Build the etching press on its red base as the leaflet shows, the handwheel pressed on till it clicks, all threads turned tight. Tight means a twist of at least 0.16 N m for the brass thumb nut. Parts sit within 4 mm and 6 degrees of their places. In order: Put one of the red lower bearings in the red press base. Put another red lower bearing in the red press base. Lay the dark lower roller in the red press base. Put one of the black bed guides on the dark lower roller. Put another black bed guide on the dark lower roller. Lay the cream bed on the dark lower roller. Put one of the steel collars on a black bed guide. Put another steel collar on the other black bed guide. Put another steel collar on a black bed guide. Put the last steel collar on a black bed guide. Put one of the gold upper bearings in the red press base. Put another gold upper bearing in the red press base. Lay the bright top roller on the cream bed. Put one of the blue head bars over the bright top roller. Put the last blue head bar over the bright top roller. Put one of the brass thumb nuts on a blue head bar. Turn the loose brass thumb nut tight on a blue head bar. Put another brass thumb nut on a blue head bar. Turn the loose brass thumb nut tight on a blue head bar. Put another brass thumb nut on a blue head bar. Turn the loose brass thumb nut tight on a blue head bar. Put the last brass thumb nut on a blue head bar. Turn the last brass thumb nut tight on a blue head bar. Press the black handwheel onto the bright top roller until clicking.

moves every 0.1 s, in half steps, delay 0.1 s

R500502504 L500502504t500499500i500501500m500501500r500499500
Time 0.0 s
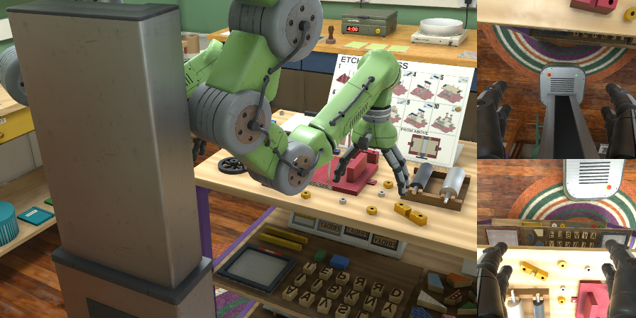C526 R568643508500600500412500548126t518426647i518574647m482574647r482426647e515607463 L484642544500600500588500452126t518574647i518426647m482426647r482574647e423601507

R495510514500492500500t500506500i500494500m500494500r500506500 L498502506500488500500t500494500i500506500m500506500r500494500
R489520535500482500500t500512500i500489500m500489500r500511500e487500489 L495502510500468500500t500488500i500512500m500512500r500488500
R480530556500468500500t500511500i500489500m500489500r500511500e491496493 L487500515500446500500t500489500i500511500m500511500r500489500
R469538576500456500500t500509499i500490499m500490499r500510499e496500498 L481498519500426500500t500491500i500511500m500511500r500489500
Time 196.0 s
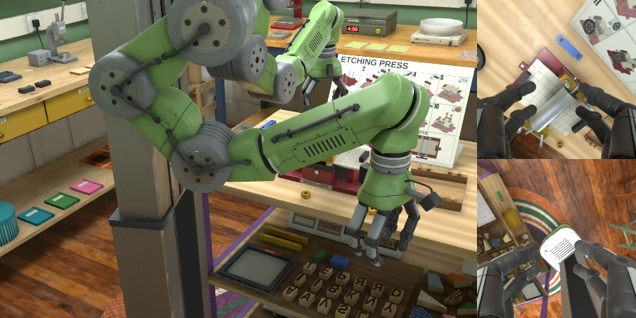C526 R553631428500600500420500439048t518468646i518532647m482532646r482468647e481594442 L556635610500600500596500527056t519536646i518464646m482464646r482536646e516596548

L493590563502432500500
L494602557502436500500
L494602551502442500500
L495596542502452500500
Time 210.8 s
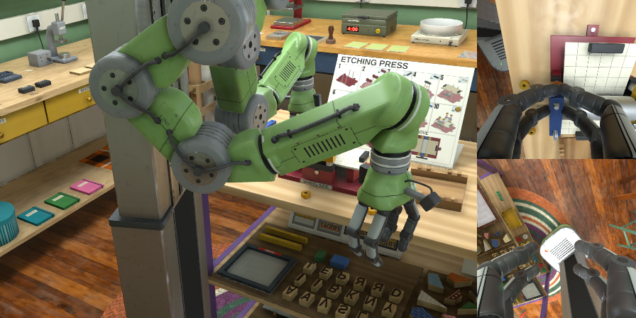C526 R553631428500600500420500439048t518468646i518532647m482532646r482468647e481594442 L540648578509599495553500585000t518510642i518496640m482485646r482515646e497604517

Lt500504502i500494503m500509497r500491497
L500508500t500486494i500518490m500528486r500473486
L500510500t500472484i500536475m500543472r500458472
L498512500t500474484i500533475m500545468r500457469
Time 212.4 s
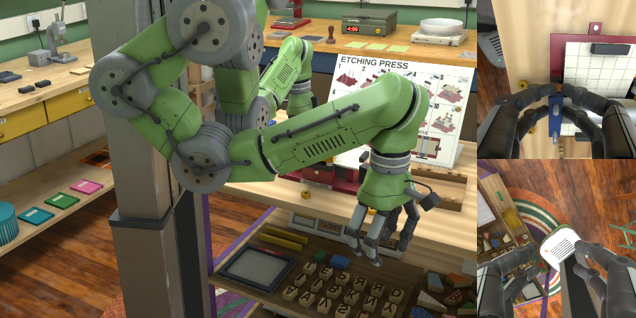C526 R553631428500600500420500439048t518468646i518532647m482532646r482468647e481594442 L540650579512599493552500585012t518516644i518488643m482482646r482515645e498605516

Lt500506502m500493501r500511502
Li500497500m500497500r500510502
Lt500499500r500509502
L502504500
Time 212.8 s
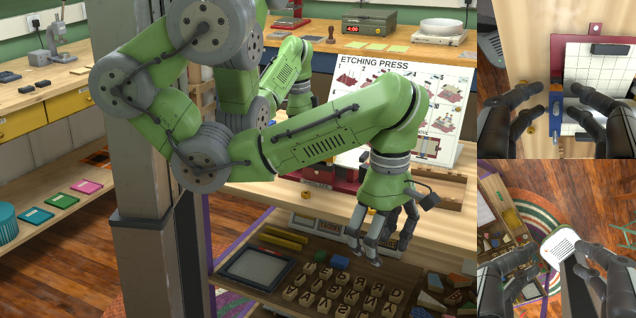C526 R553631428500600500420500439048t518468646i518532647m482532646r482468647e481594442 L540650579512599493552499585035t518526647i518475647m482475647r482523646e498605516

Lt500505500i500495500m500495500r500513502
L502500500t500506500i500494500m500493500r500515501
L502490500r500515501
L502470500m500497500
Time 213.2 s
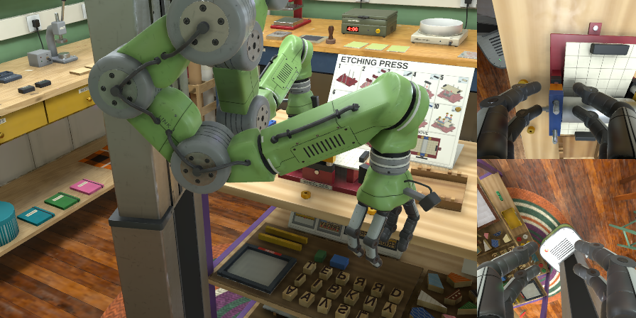C526 R553631428500600500420500439048t518468646i518532647m482532646r482468647e481594442 L540650579512599493552500586043t518530647i518471647m482471647r482534647e498605517

L500450506500498500500r500497500
L504436522500492500500r500493500
L507446548500482502500r500492500
L514484579500468504500
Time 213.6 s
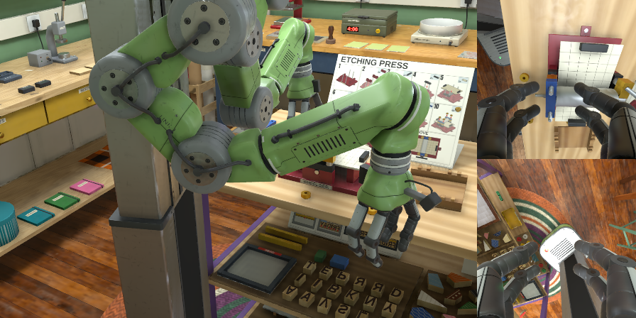C526 R553631428500600500420500439048t518468646i518532647m482532646r482468647e481594442 L541638582512599494548499588046t518531647i518469647m482469647r482534647e499601519

L518518603500458504500e542508583
L520530613500456504500e540506585
L520530613502456504500e538506587
L518530611502456504500
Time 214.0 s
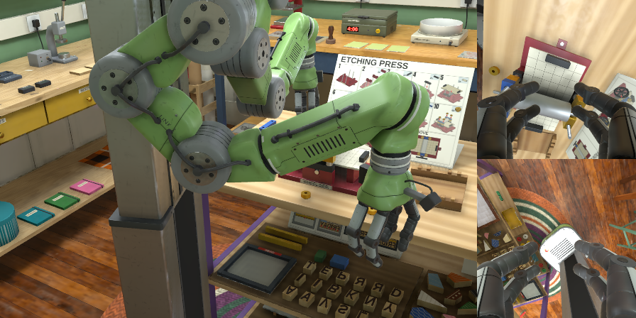C526 R553631428500600500420500439048t518468646i518532647m482532646r482468647e481594442 L545640604510599497520501598046t518531647i518469647m482469647r482531647e508601536

L518528609504456504500
L518524603504458504500
L515522589502464502500
L511518565502472502500
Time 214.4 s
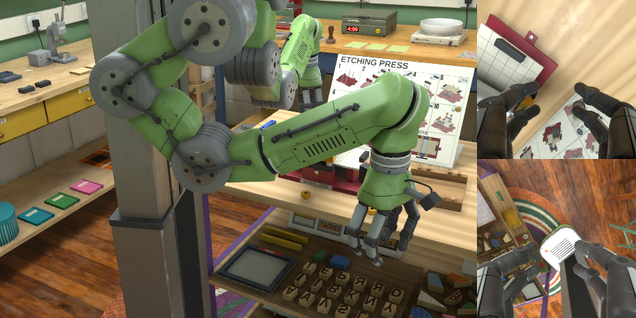C526 R553631429500600500420500439048t518468646i518532647m482532646r482468647e481594442 L549646627507600499489501599046t518531647i518469647m482469647r482531647e516604556

L507512542504482502500
L501506518504492500500
hold
hold
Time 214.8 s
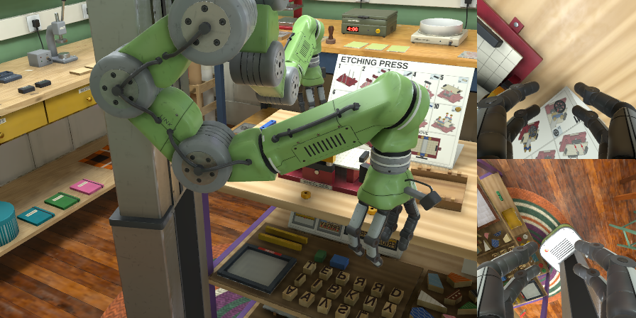C526 R553631429500600500420500439048t518468646i518532647m482532646r482468647e481594442 L551648635506600501478501597046t518531647i518469647m482469647r482531647e519604564

hold
B498501500
L500502500 B490503499
B476507498
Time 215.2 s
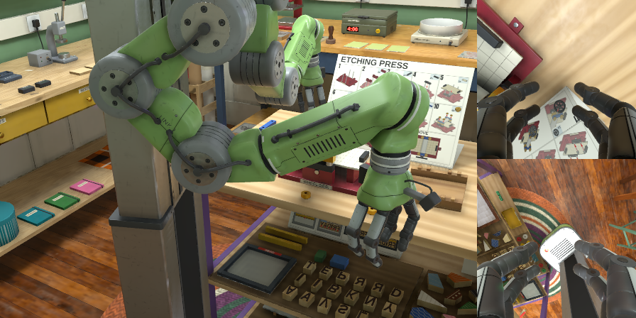C526 R553631429500600500420500439048t518468646i518532647m482532646r482468647e481594442 L551648634506600501478500597046t518531647i518469647m482469647r482531647e519604564

B463512498
B453515497
B447517496
B444518496
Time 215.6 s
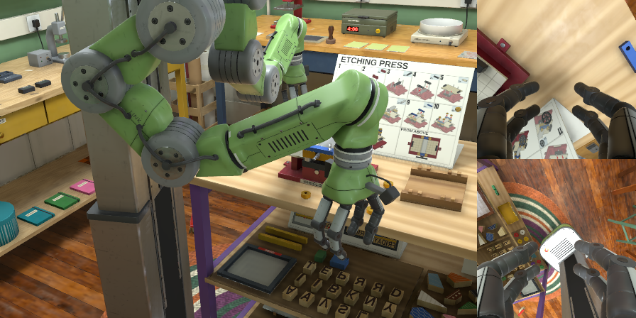C526 R536631436500600500420500440048t518468646i518532647m482532646r482468647e467594450 L536647642507600502479500598046t518531647i518469647m482469647r482531647e506604571

B446517497
B453515497
B462512497
B473509498
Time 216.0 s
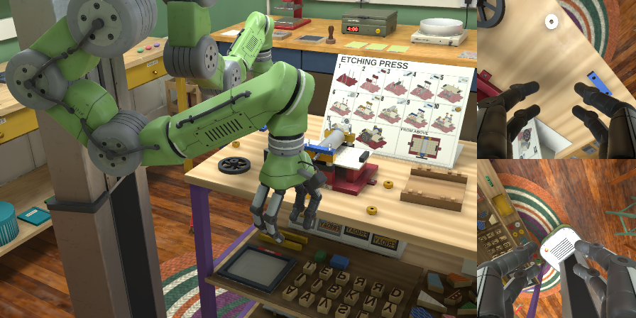C526 R513631448501600500419500441048t518468646i518532647m482532646r482468647e448594461 L515647653507600501480500598046t518531647i518469647m482469647r482531647e487604584

B486504499
hold
hold
hold
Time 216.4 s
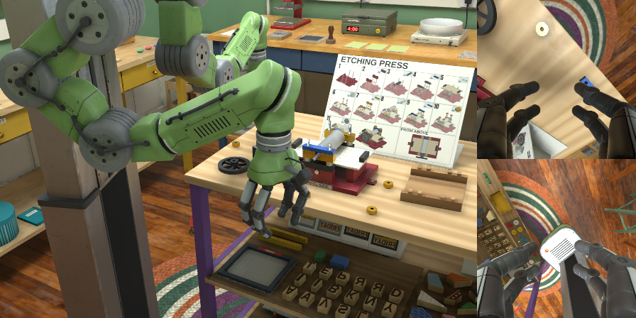C526 R510631451500600500419500441048t518468646i518532647m482532646r482468647e442594465 L513648656507600501480500598046t518531647i518469647m482469647r482531647e481604588

hold
hold
hold
hold
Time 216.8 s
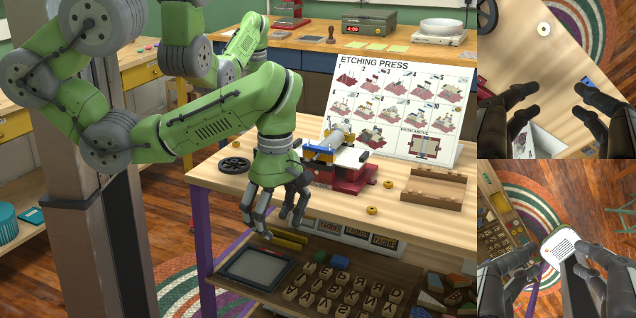C526 R510631450500600500419500441048t518468646i518532647m482532646r482468647e441594465 L512647656507600501480500598046t518531647i518469647m482469647r482531647e481604588

hold
hold
L510518523500480502500
L516534553498458504500
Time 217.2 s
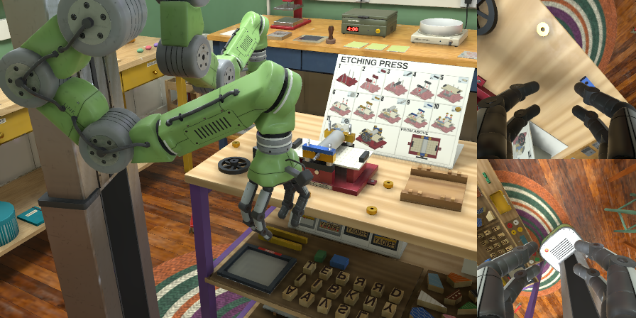C526 R510631450500600500419500441048t518468646i518532647m482532646r482468647e441594465 L513648656507600502478500598046t518531647i518469647m482469647r482531647e481604588

L520552581496438504500
L525566596496424506500
L525574598498422506500
L524576586500432504500
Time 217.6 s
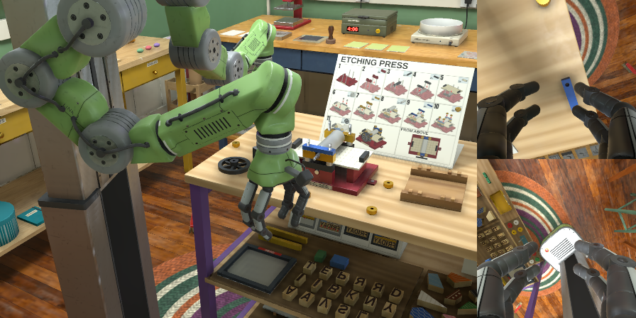C526 R510631450500600500419500441048t518468646i518532647m482532646r482468647e441594465 L517659673501600500435501576046t518531647i518469647m482469647r482531647e487603602

L516568555500454502500
L508556525502478500500
R502502500 L503534510
L502516504
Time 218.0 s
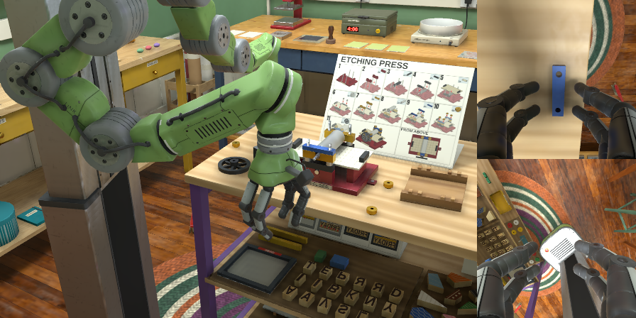C526 R510631450500600500419500441048t518468646i518532647m482532646r482468647e441594465 L519671683499600499417500555046t518531647i518469647m482469647r482531647e492597614

hold
hold
hold
hold
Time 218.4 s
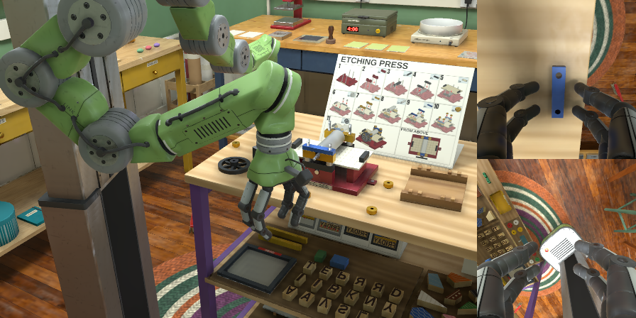C526 R510631450500600500419500441048t518468646i518532647m482532646r482468647e441594465 L519672683500600500417500555046t518531647i518469647m482469647r482531647e492598614

L504506506
L507508510
L507508510
hold
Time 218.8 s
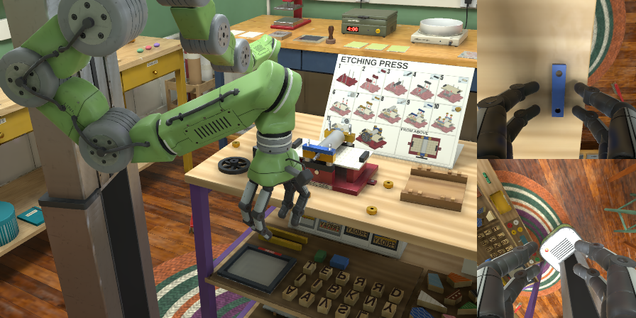C526 R510631450500600500419500441048t518468646i518532647m482532646r482468647e441594465 L520672683500600500417500555046t518531647i518469647m482469647r482531647e492597615

hold
hold
L500512506t500495500i500505500m500505500r500494500
L498516506
L498520506t500495500i500505500m500505500r500494500
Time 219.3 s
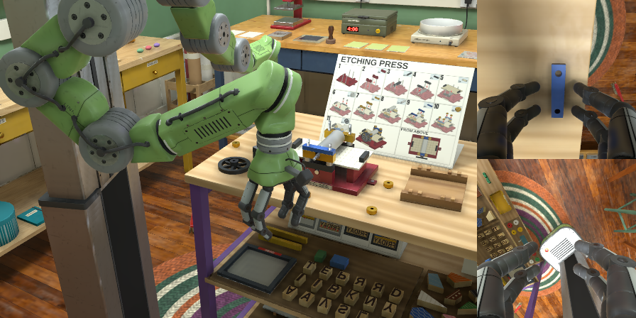C526 R510631450500600500419500441048t518468646i518532647m482532646r482468647e441594465 L519673683500600500417500555041t518528647i518471647m482471647r482528647e492597615

L500524504500498500500t500495500i500505500m500505500r500494500
L502522504t500495500i500505500m500505500r500494500
L504516506t500495500i500505500m500505500r500494500
Lt500495500i500505500m500505500r500494499
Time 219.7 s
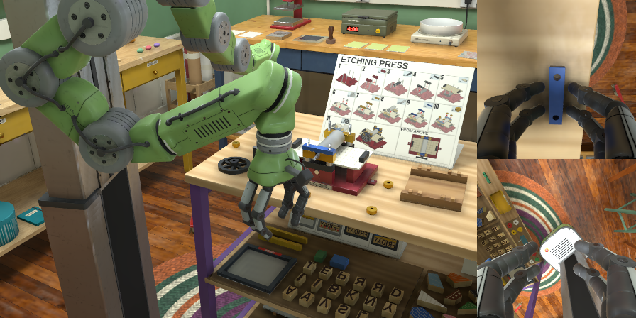C526 R510631450500600500419500441048t518468646i518532647m482532646r482468647e441594465 L519676684500600500416500554029t518522646i518477647m482477647r482521647e492597616

L502508504t500495500i500505500m500505500r500494499
Lt500495500i500505500m500505500r500494500
Lt500495500i500505500m500505500
Lt500499500i500501500m500501500r500499500
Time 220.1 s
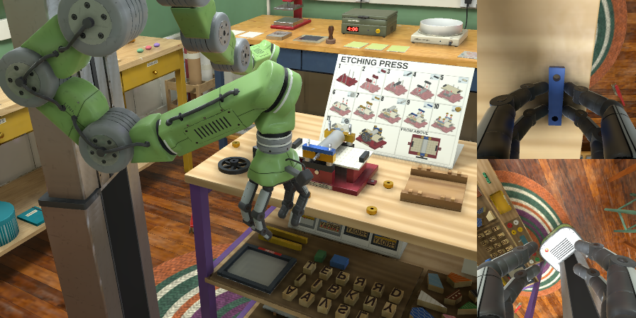C526 R510631450500600500419500441048t518468646i518532647m482532646r482468647e441594465 L519676683500600500416500554019t518517647i518482647m482482647r482516647e492597616

Lt500488495i500519492m500520492r500481491
L504508506t500475486i500536479m500536479r500464478
Lt500467479i500546467m500546467r500455466
Li500544469m500545468r500456467
Lt500469481r500456468
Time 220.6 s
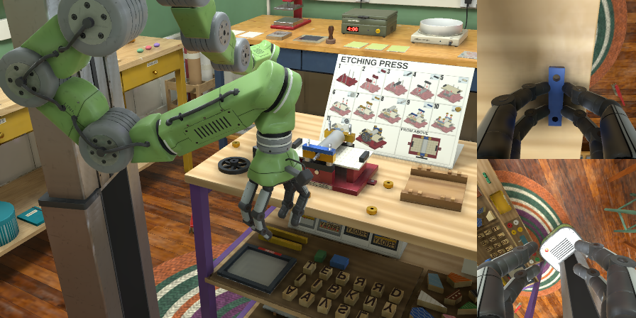C526 R510631450500600500419500441048t518468646i518532647m482532646r482468647e441594465 L519676684500600500416500554013t518514646i518484646m482484646r482513646e492597616

Lr500457469
hold
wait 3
L502504504
hold
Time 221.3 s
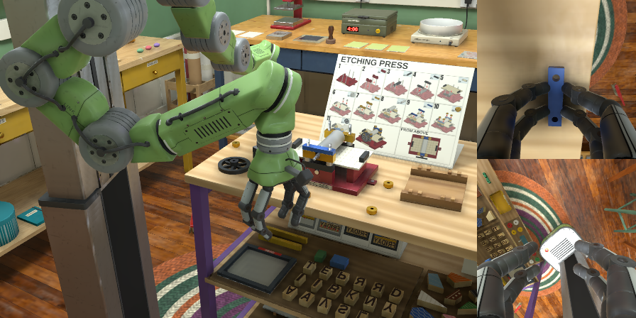C526 R510631450500600500419500441048t518468646i518532647m482532646r482468647e441594465 L519676684500600500416500554013t518513645i518484646m482484646r482513645e492597616

hold
hold
L504502506498502500500
L506494504
L508472499498504500500
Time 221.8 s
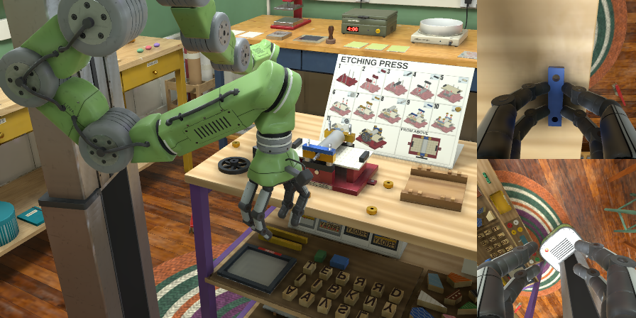C526 R510631450500600500419500441048t518468646i518532647m482532646r482468647e441594465 L519675683500600500417500555013t518513645i518484646m482484646r482513645e492597616

L513454489500508500500
L529442464500522500500
L545440437498538502500
L560446417498548502500
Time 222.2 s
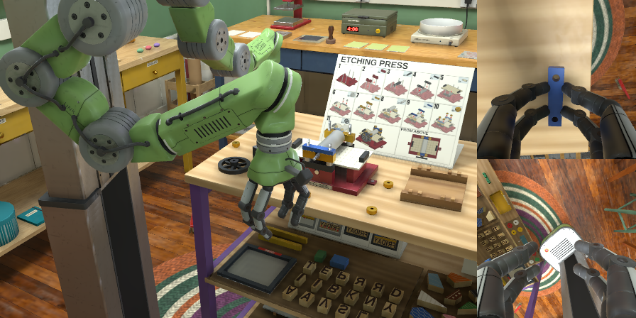C526 R510631450500600500419500441048t518468646i518532647m482532646r482468647e441594465 L522666679501600500421500562013t518513645i518484646m482484646r482513645e492599611

L567456407498554500500
L569460403498558500500
L569460403498558500500
L567460405496558502500
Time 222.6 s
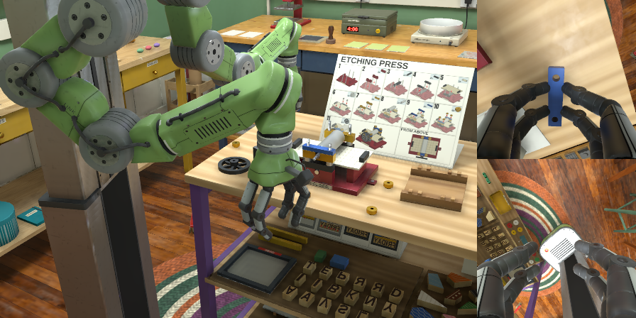C526 R510631450500600500419500441048t518468646i518532647m482532646r482468647e441594465 L536653657500600501455499589013t518513645i518484646m482484646r482513645e494603597

L567460405496558502500
L571462403496558500500
L571466399498558500500
L571472399498560500500
